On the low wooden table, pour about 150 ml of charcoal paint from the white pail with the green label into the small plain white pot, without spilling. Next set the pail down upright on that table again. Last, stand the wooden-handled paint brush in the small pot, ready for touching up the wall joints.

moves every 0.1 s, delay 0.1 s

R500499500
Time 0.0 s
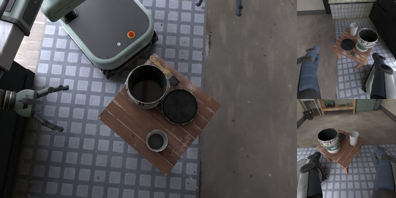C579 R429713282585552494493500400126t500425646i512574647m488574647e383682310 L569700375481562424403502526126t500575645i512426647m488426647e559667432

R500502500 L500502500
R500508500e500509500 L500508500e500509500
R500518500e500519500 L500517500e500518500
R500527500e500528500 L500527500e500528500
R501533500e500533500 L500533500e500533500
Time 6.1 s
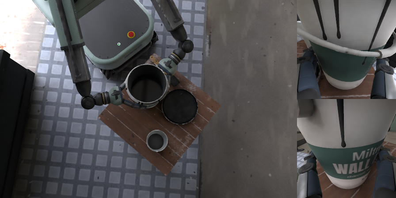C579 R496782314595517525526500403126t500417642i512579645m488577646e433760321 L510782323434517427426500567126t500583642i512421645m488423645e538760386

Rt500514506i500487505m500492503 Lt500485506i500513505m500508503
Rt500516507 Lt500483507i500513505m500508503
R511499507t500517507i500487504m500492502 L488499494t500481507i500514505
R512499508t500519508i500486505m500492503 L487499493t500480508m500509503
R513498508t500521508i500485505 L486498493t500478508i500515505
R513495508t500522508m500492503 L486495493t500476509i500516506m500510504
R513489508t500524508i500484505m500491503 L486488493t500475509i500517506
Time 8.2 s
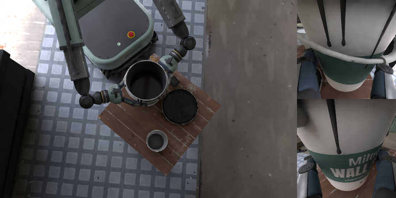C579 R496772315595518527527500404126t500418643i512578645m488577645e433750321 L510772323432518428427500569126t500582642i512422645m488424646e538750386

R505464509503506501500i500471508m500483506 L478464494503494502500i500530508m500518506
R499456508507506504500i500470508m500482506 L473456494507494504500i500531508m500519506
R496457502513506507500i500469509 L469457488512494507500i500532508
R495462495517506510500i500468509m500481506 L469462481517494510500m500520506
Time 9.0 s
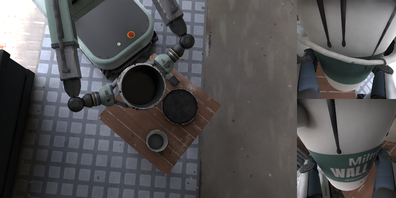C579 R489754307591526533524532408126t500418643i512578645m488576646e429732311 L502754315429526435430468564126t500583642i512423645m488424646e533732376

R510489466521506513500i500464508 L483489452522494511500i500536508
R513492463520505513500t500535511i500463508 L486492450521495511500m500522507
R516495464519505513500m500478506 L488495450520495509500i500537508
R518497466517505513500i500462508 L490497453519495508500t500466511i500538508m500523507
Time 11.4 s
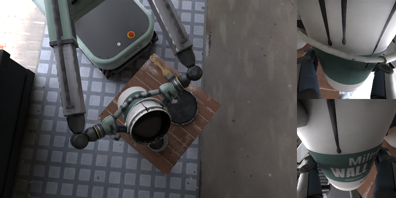C579 R491756283582532547508575434126t500418643i512577645m488576646e436732279 L505756291421531447446425537126t500583642i512423645m488425646e541732346

R514493508505503508500 L486492495510497501500t500464511m500530507
R514493508505503508500i500453507 L486492494509497501500
R514493508504503507500i500452507m500470507 L486492494508498500500m500531507
R514493508502502507500m500469507 L486492494507498499500
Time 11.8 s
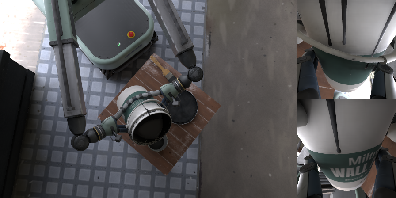C579 R491756283581532549504580441126t500418642i512577645m488575646e437731277 L505756291420531449449419531126t500583642i512423645m488425646e542732344

R513493508501502506500 L485492495506498499500t500463511
R513493508501502506500i500451507 L485492495505498498500
R513493508 L485492495505498498500
R513493508500502505500m500468507 Lm500532508
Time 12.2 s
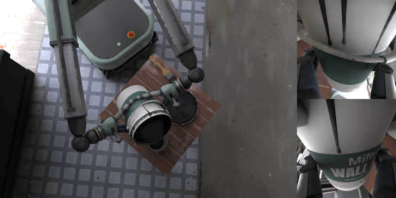C579 R491755283580532551501583445126t500418642i512577645m488575646e437731276 L505755291419531451452417527126t500583642i512423645m488425646e543731343

L485493495504498497500
L485494495503498497500
L485494495t500462512m500533508
hold
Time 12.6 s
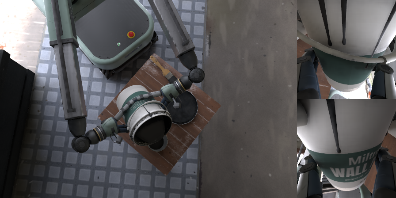C579 R491755282580532551501584446126t500418642i512577645m488575646e438730276 L505755291419532451452416525126t500583642i512423645m488425646e543730343

Rm500467507
Rm500467507
Rm500467508 Lm500534507
Rm500466508
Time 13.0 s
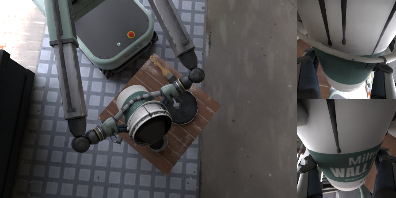C579 R491754282580532551501584446126t500418642i512577645m488575646e438730276 L505755291419532451452416525126t500583642i512424646m488425646e543730343

hold
Li500548507
hold
Rm500465507 Lm500535507
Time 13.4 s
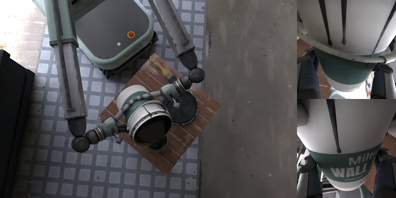C579 R491754282580532551501584446126t500418642i512577645m488575646e438730276 L505755291419532451452416525126t500583642i512424646m488425646e543730343

hold
hold
hold
R514495509498502504500 L485494495502498497500
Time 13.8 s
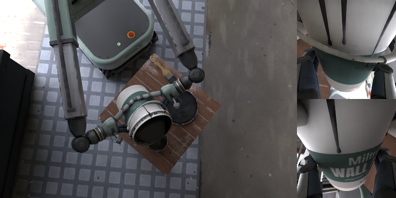C579 R491754282580532551501584446126t500418642i512577645m488575646e438730276 L505755291419532451452416525126t500583642i512424646m488425646e543730343

R514494508 L485493495m500535506
Rm500464507 Lt500461511
Lm500536506
R513495509 L485494495
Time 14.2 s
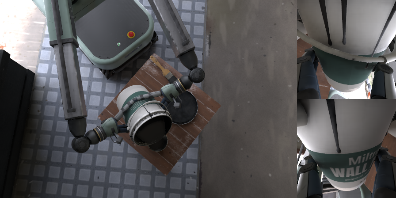C579 R491754282580532551500584446126t500417642i512577646m488575646e438730276 L505754290419531451453416525126t500583642i512424646m488425646e543730343

hold
Lm500536507
hold
Rm500463507
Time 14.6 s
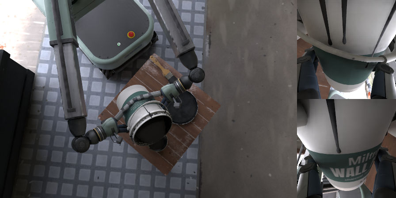C579 R491754282580532551500584446126t500417642i512577646m488575646e438730276 L505754290419531451452416525126t500583642i512424646m488425646e543730343

R513495508498502504500 L485494495503499497500m500537507
hold
hold
R513495509498502504500
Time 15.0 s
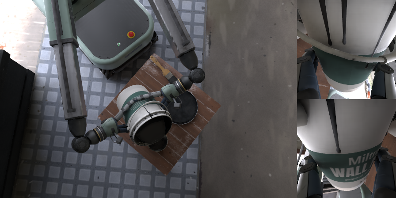C579 R491754282580532551500585447126t500417642i512576646m488575646e438730276 L505754290418532452453415524126t500583642i512424646m488425646e544730342

hold
hold
hold
R513495508498502504500m500462506 L485494495503498497500m500538507
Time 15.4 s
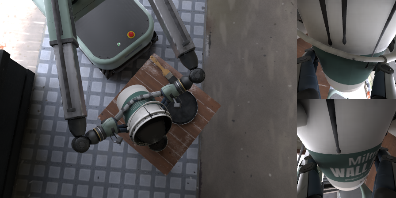C579 R491754282580532551500585447126t500417642i512577646m488575646e438730276 L505754290418531452453415524126t500583642i512424646m488425646e544730342

hold
hold
R513495508498501504500i500452507 Lt500460512i500548507m500538508
L485495495
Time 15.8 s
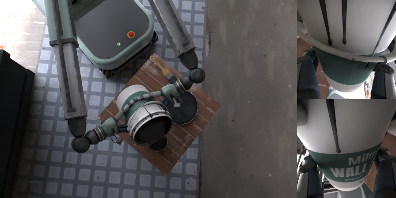C579 R491754282580532551499585448126t500417642i512576646m488574646e438730276 L505754290418532452453415523126t500583642i512424646m488425646e544730342

hold
Rm500462507
R513496509 Lm500539507
hold
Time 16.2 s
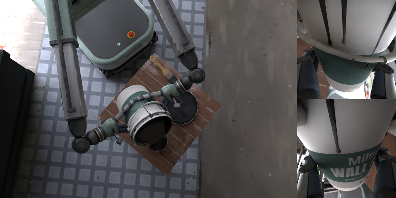C579 R491754282579532552499585448126t500417642i512576646m488574646e438730275 L505754290418532452453415523126t500583642i512424646m488425646e544730342

R513498510494502502500 L484497496499498495500
R512500510490502500500 L484500496495498493500
R512502511488502498500 L484501497492498491500
R512502510488502498500 L484501496492498491500
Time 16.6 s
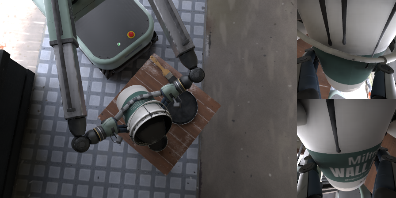C579 R491755282580533550502582443126t500417642i512576646m488574646e437730277 L505755291419531450451417528126t500583642i512424646m488425646e543731344

R512500510489502499500 L484499496493498491500
R513499510490502499500m500461507 L484498496495498492500m500540507
R513497509
R513497509 L485496495499498495500
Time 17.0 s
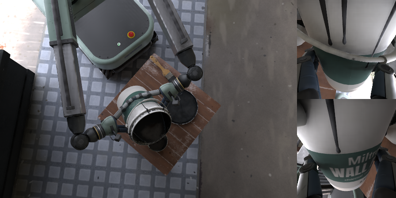C579 R491756283582532547506577437126t500417642i512576646m488574646e436731278 L505756291421531447447423534126t500583642i512424646m488425646e542732345

hold
Lt500459511
hold
hold
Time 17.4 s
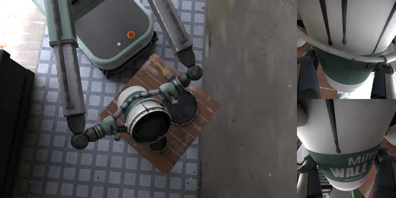C579 R491756283582532547506576436126t500417642i512576646m488574646e436732279 L505756291421531447446424535126t500583642i512424646m488425646e541732345

hold
Lm500540506
hold
Lm500540506
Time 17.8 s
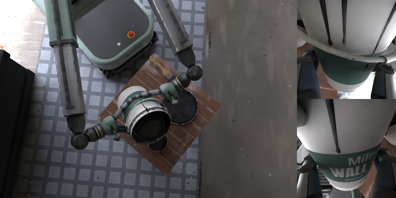C579 R491756283582532547506576436126t500417642i512576646m488574646e436732279 L505756291421532447446424535126t500584642i512424646m488426646e541732345

hold
hold
hold
hold
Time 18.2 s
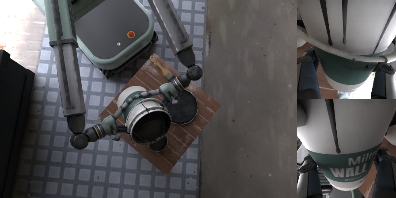C579 R491756283582532547506576436126t500417642i512576646m488574646e436731279 L505756291421532447446424535126t500584641i512424646m488426646e541732345

hold
Rm500461508
hold
Lt500458512
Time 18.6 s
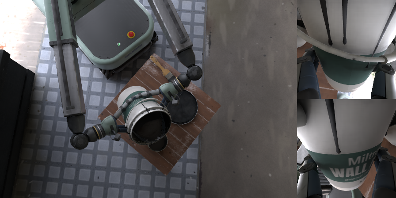C579 R491756283582532547506576436126t500417642i512576646m488574647e436731279 L505756291421532447446424535126t500584641i512424646m488426646e541732345

Rm500461507
hold
hold
hold
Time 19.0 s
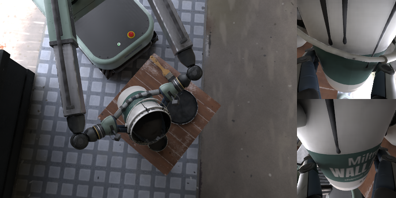C579 R491756283582533547506576436126t500417642i512576646m488574647e436731279 L505756291421532447446424535126t500584641i512424646m488426646e541732345

Lm500540507
R513495510496502503500m500461506 L484494497501498497500
R512492514494502502500 L483492500498497496500
R510490520490502499500 L481490506494497494500
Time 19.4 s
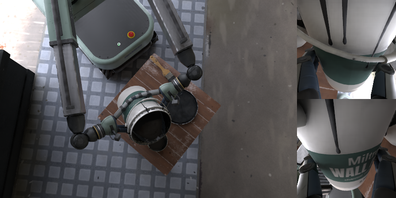C579 R491756283582533547506576435126t500417642i512576646m488574647e436731279 L505756291421532447446424536126t500584642i512424646m488426646e541732346

R508488528486502497500t500538512 L479488514490497491500
R507489536483502495500 L478489522487497489500
R506490543480502493500 L478490528484497488500
R507492546479503492500 L479492532482497487500t500457512
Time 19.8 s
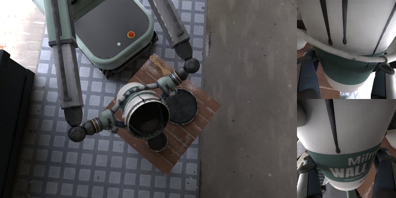C579 R489754290585532542513565425126t500416642i512575646m488574647e433729289 L503754298424529442439435546126t500584641i512424646m488426646e537730356

R509495547478503491500m500462506 L481495533481497486500
R511497546478503491500 L483497532481497486500
R513500544478503490500 L485500529481497486500
R514502540478504490500 L487502526481497486500
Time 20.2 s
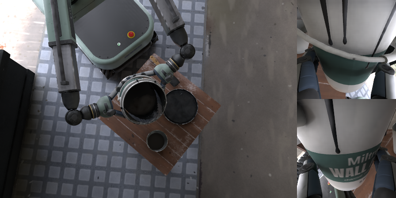C579 R488754302589530535520544413126t500416642i512575646m488573647e429730305 L501754310428525435432455558126t500584641i512424646m488426646e533732371

R516504537478504490500 L489504522481496486500
R519507533478504490500 L491507518481496487500
R522511528478504490500 L494511513480496487500
R525517522480504490500m500463505 L498517507481496488500t500456512
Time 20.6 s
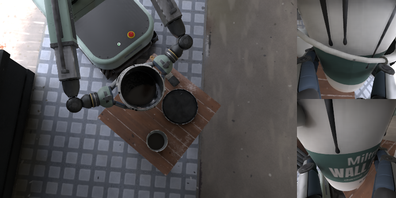C579 R488756309592525530524523406126t500416641i512575646m488573647e428733314 L502756318431521431428475565126t500584641i512425646m488426647e532735380

R528525515482504491500 L500524500483496489500
R528531509486504493500m500464505 L500530494487496492500
R525534506m500465506 L498534490
R521534505495504498500 L494534489
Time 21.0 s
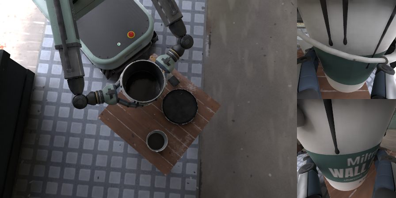C579 R493765312594520526526504403126t500415641i512574646m488573647e430742319 L507765320433516427426495567126t500584641i512425646m488426647e534744384

R517530506498504499500 L490530490
R515526507 L488525492499496499500
R513520508m500466506 L487520493t500455512m500539507
R512515507 L488515494m500538507
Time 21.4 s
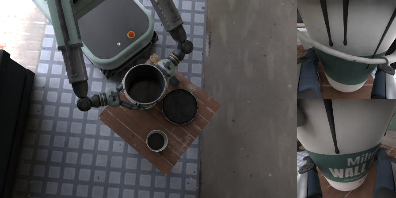C579 R494776311595520525525501403126t500415641i512574646m488573647e432753318 L508776319433515427426498567126t500585641i512425646m488427647e536756383

R510511507 L489511495
R509507506m500467507 L490507495t500455512
Lm500537506
R509499506
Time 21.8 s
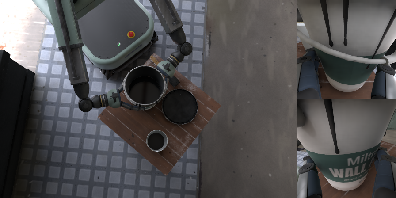C579 R494780311595520525525501403126t500415641i512574647m488573647e432756318 L508780319434515427426498567126t500585641i512426646m488427647e536759383

Ri500454506
Rm500468506 Lm500536506
L490496496t500454512
Ri500455506 Lm500535506
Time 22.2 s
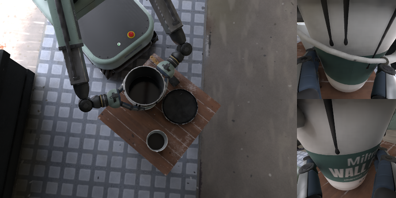C579 R494781311595520525525501403126t500415641i512574647m488573647e432757318 L508781319434516427426498567126t500585640i512426647m488428647e536759383

R510498506m500469506 L490498496
R510499506 L490499495
R510500505 L490500495m500534506
R510499505m500470506
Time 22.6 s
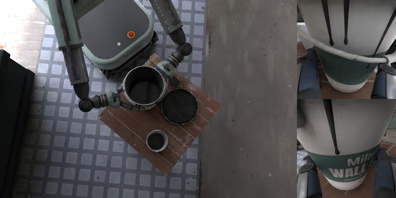C579 R494781311595520525525501403126t500415641i512574647m488573647e432757318 L508781319434515427426499567126t500585640i512426647m488428647e536760383

hold
Lt500453512m500533506
Rm500471506
Lm500532506
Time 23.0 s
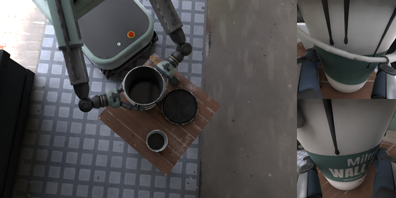C579 R494781311595520525525500403126t500415641i512574647m488573647e432758318 L508781319434515427426499567126t500585640i512426647m488428647e536760383

R509499505 L492500496
R506500503m500472506 L495501498i500545506
R502503501 L499504500
R499505498 L503507502t500453511m500531505
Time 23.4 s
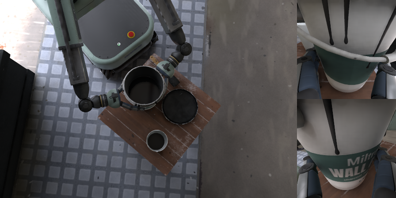C579 R494781311595520525525500403126t500415641i512574647m488572647e431758318 L508781319434515427426499567126t500585641i512426647m488428647e536760383

R495508496m500473506 L507510504
R492511494i500456506 L510513506t500452511m500530505
R489512494t500540513m500475505 L512514507
R487512494i500460505m500478504 L512512508i500541505m500525505
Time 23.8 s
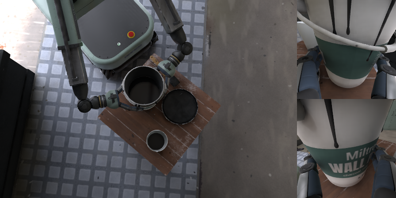C579 R492783310595519523524501403126t500416642i512570648m488569649e430759317 L510783321435515426425499566126t500581642i512432649m488434649e537762384

R485510495m500480504 L512510509i500536504m500519504
R481507495t500536510i500464504m500484503 L514508512t500461507i500531503m500514503
R477503494t500532508i500469503m500489502 L517504516t500465506i500527503m500510502
R472496493t500527506i500474503m500495501 L520497520t500473504i500521502m500503501
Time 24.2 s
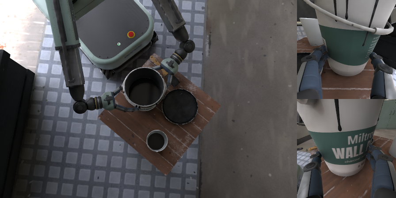C579 R485786307596520522522501402104t500435650i512558651m488555652e424762316 L515786326435515425424498565094t500559650i512447652m488448652e541765389

R468488493t500517503i500481502m500502500 L523490523i500511501m500489498
R467481493t500506500i500493501m500516496 L524483525t500494501i500501500m500480495
R469478493t500488497i500516498m500518495 L522480524t500515499i500477497m500481495
R475479494t500478494i500529495m500515495 L517480520t500527496i500471495m500487496
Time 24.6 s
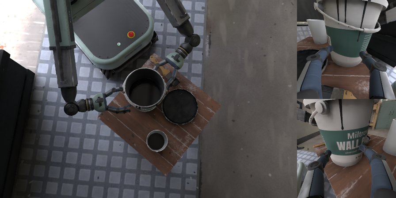C579 R477782305596520522522501402085t500450652i512542653m488562650e418760314 L521783332436515425424498565081t500544652i512456653m488435650e545762394

R483483496t500479494i500528494 L512484514t500525495i500475494
R490489498t500485495i500518495m500504499 L507489508t500518495i500486495
Ri500509497 Lt500510496
Rt500497499
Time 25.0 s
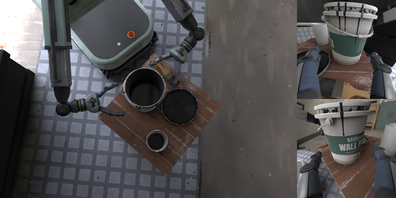C579 R471777304596520522522501402126t500426646i512572647m488574647e412754313 L525778337436515425424498565126t500574646i512428647m488426647e548757399

Lt500501499
Li500499500
hold
hold
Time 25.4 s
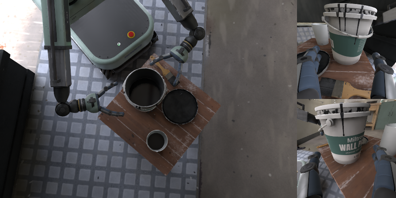C579 R471777304596520522522501402126t500425646i512574647m488574647e412754313 L525778337436515425424498565126t500575646i512426647m488426647e548757399

hold
hold
hold
hold
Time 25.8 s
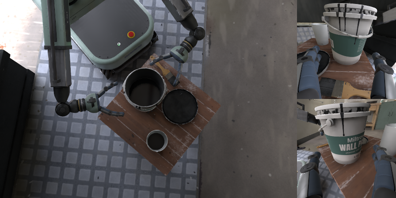C579 R471777304596520522522501402126t500425646i512574647m488574647e412754313 L525778337436515425424498565126t500575645i512426647m488426647e548757399

hold
hold
hold
R495490502496497501500t500503500i500497500m500496500 L505498501501499500500
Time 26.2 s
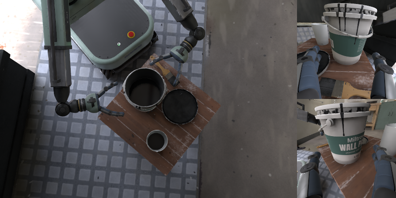C579 R471777304596520522522501402126t500425646i512574647m488574647e412754313 L525778337436515425424498565126t500575645i512426647m488426647e548757399

R490479504493494502500t500512500i500488500m500488500 L510496501
R484464508487490503500 L517493502502497499500
R482454511483487504500t500510499i500490499m500490499 L522492502503496499500
R485447517480484505500t500507499i500490499m500490499 L526490503504494498500
